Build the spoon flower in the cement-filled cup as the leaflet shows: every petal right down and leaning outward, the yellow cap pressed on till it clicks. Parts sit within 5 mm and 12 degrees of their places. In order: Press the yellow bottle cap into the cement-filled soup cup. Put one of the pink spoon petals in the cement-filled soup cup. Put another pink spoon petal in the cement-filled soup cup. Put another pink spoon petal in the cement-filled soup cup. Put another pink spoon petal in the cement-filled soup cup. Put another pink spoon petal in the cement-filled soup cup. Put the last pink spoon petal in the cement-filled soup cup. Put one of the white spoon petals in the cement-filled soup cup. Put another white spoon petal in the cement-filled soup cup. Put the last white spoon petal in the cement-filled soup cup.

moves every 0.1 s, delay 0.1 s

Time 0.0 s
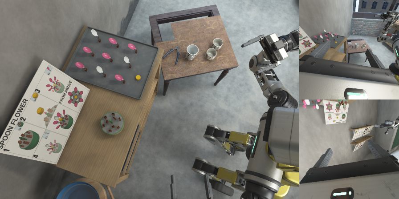C572 R601690350408507462539512409110e649758379 L535695242498516599598519499110e565740149

hold
R500499500 L500499500
R500495500e500495500 L500495500e500495500
R500490500e500490500 L500490500e500490500
R500486500e499486499 L500486500e500486500
R500482500e500482499 L500482500e500482500
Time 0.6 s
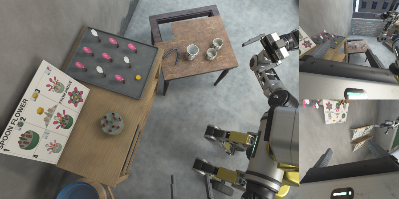C572 R601688350408507462539512409110e649756379 L535693242498516599598519499110e565737149

R500478500e500478500 L500478500e500478500
R500474500e502474502 L500474500e499474499
R500474500e502473503 L500474500e499473499
R500477500e501477502 L500477500e500477499
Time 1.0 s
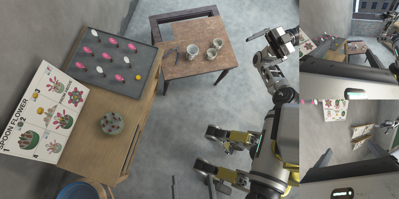C572 R601678351408507462539512409110e650746379 L535683242498516599598519499110e564727149

R500479500e500480500 L500479500e500480500
R500480500e500480499 L500480500e500480500
R500480500e500480500 L500480500e500479500
R500482500e499482499 L500482500e500482500
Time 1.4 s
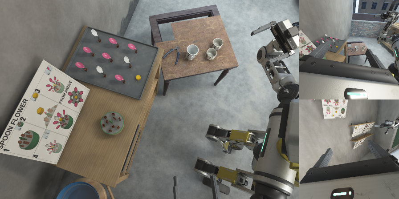C572 R601668350408507462539512409110e650736380 L535673242498516599598519499110e564718149

R500481500e499481499 L500481500e500481500
R500479500e500479500 L500479500e500479500
R500480500e500479500 L500479500e500480500
R500480500e500480500 L500480500e500480500
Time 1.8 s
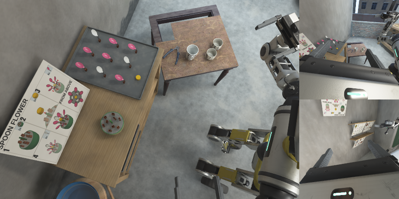C572 R601659350408507462539512409110e650727380 L535664242498516599598519499110e564709149

R500480500e500480500 L500481500e500481500
R500480500e500480500 L500480500e500480500
R500481500e500481499 L500481500e500481500
R500479500e500479500 L500479500e500479500
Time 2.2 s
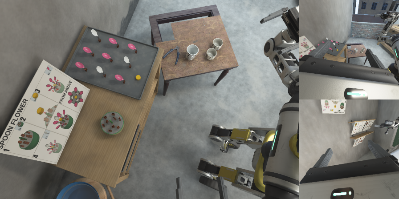C572 R601650350408507462539512409110e650718380 L535655242498516599598519499110e564700149

R500479500e500479500 L500480500e500480500
R500480500e500480500 L500479500e500480500
R500480500e500480500 L500480500e500480500
R500481500e499481500 L500481500e500481500
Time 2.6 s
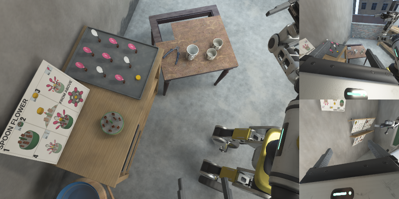C572 R601641350408507462539512409110e650709380 L535646242498516599598519499110e564691149

R500481500e499482500 L500482500e500482500
R500481500e500481500 L500481500e500481500
R500483500e500483499 L500482500e500483501
R500487500e498487496 L500487500e501487501
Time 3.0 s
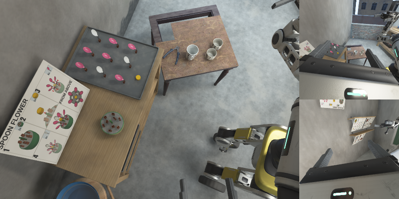C572 R601633350408507462539512409110e650701380 L535638242498516599598519499110e564682149

R500492500e497492497 L500492500e501492501
R500496500
hold
R500499500
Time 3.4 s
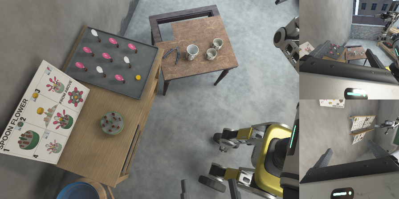C572 R601629350408507462539512409110e649697379 L535634242498516599598519499110e565679149

hold
L500499500
hold
R500499499
R499498497499498500500
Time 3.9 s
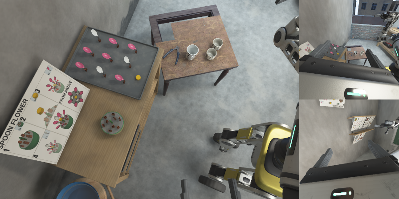C572 R601629350408507462539512409110e649697379 L535634242498516599598519499110e565679149

R498497494498496501500
R497495491496494502500e500502498
R497493487494492502500e501502498
R497491484493491502500e500501499
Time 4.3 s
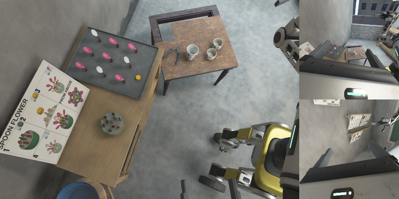C572 R600627347411503455545508411110e649697379 L535634242498516599598519499110e565678149

R496489482491489503500e499502499
R497486480488487503500e499503499
R498484480486485502500e499503499
R498482480484484502500e499503499
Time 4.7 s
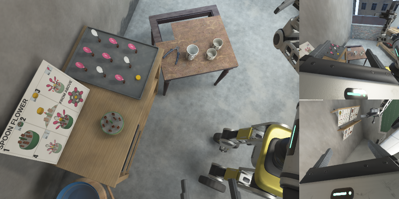C572 R599622339420492440560497420110e649698378 L535634242498516599598519499110e565679149

R499480482481483502500e499504498
R499478485478482501500e498505497
R499477489475482499500e498505497
R497476494473482498500e498505497
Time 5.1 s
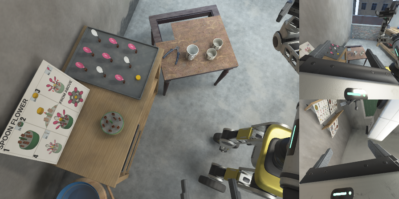C572 R598613332438470427579477443110e649699378 L535634242498516599598519499110e565678149

R494475501470482496500e499506497
R489477509467482494500e499506496
R484480517465483492500e499507496
R477485524463485489500e499506496
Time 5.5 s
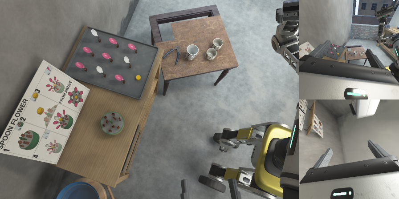C572 R594602333455440434587453483110e648701376 L535634242498516599598519499110e565678149

R468493529462486486500e499506496
R460503533461488484500e500506495
R453514536460490481500
R448528535461491477500
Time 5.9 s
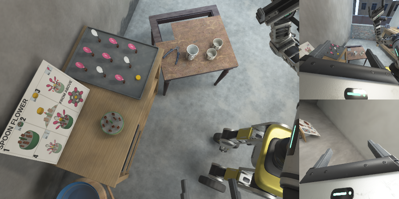C572 R579601347450420466573440532110e647703375 L535634242498516599598519499110e565678149

R444542533461493475500
R443556528462495472500
R446570522464496470500e501505496
R452581515466498469500e501506495
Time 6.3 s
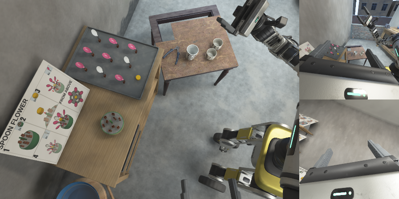C572 R555622360423437504545449573110e647706373 L535634242498516599598519499110e565679149

R460588507468499467500e501505496
R470592500471500466500e501503497
R482595495473502466500e502503497
R493593490475503467500e502504497
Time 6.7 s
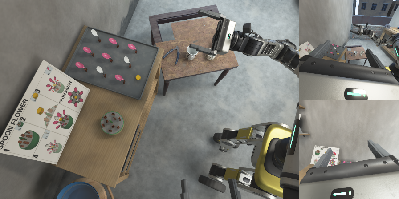C572 R539661362403487522525473593110e648709370 L535634242498516599598519499110e565678149

R503588486478503468500e501504497
R512581484480504469500e501504497
R520574483483505471500e500503497
R526566482486505472500e500503498
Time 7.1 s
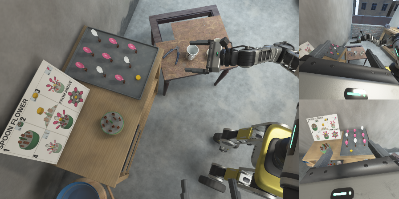C572 R542699356411539523523495597110e649711368 L535634242498516599598519499110e565678149

R529557483488505474500e500503497
R530548485490505476500e500503497
R531541486492504478500e500503497
R529534487494504480500e500503499
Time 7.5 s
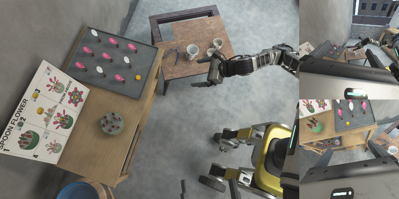C572 R554723349434573519530502595110e649713367 L535634242498516599598519499110e565678149

R527527489495503483500
R523521492496503486500
R519516493497502489500
R515511494498501491500
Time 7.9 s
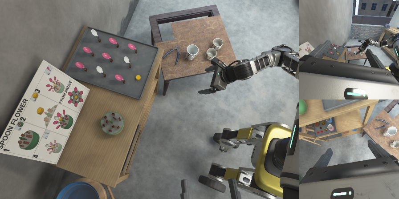C572 R565734344454587516535501594110e650714366 L535634242498516599598519499110e565678149

R510507497499501494500
R504503499
hold
hold
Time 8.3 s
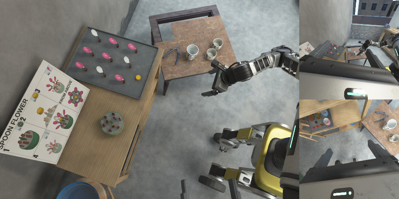C572 R569736343460591515536500593110e650714365 L535634242498516599598519499110e565678149

hold
B500500493
B500500480
L500500501 B500500465
B500500452
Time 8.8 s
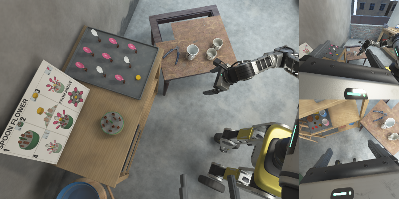C572 R572736345461591517539500592110e653714365 L534634246502516599598519495110e562679151

R501500501 L500500501 B500500442
L500500501 B500500434
B500500430
B500500429
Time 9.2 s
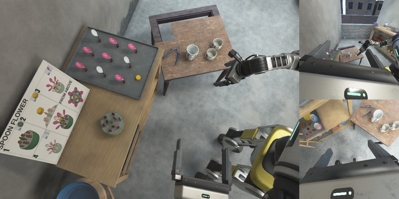C572 R590736355465591523556500583110e671714360 L534634265520516597595519477110e545678165

B500500432
B500500438
B500500447
B500500459
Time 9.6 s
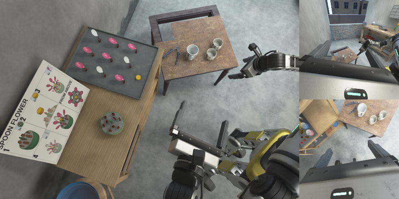C572 R610736362470591530571500570110e692714350 L537634285539516591589519458110e527678185

B500500473
R499500499 B500500487
L499500499 B504500497
R499500500 B513500501
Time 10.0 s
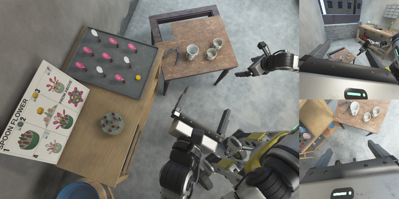C572 R618736364472591532576500565110e700714345 L539634292546516588586519452110e521678195

B524500501
B534500499
B543500498
B550500499
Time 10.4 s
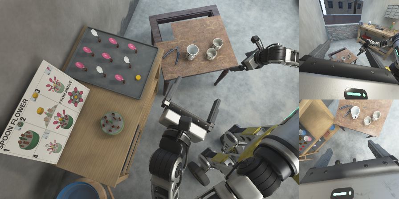C572 R610736373472591532576500565110e694714352 L532634301545516588586519452110e516678203

B557500499
B562500499
B565500498
L500500500 B566500498
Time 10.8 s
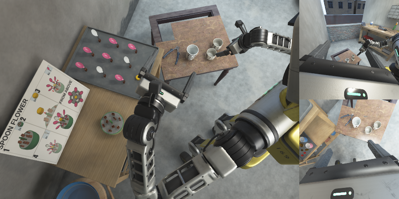C572 R595736394472591532576500565110e679714372 L517634322546516587586519452110e501678223

B566500499
B564500499
B560500499
B554500499
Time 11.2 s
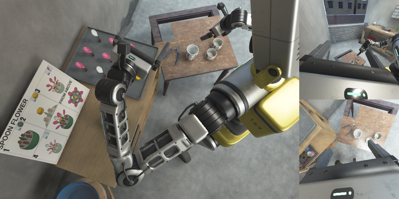C572 R578737417473591532576500564110e662714395 L500634345546516587585519451110e483678246

B548500499
B540500499
B531500499
B521500499
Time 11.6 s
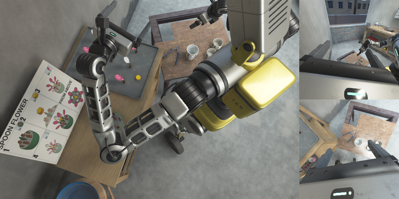C572 R567737433473591532577500564110e649714412 L488634362546516587585519451110e470678264

B510500500
B502500503
B499500509
B500500518
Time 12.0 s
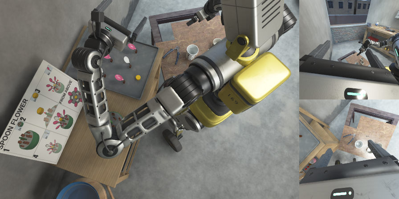C572 R564736436472591532576500565110e646714417 L485634364546516587585519452110e467678269

B501500528
R499500500 B501500538
L500500499 B500500546
B500500553
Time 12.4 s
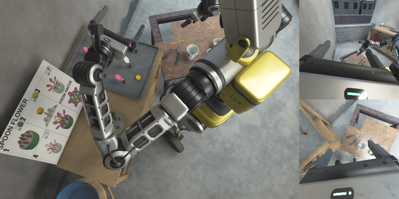C572 R554736434470591529570500572110e639714422 L482634355537516591590519460110e472678260

L500500499 B500500559
B500500565
B500500570
R499500499 B500499575
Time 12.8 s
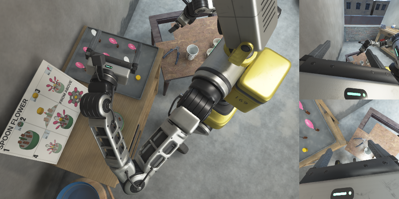C572 R535736427465591523555500583110e621715431 L480634336520516597596519478110e486679242

R499500500500499500500 B500499578
R500500500 L500500500 B500500579
B500501580
B500500580
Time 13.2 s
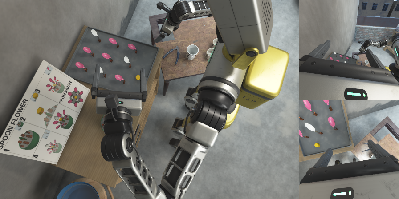C572 R513736413460591514533500594110e596714438 L481634312496516599598519501110e510679222

B500500578
B500500575
B500500572
R500500500 B500500568
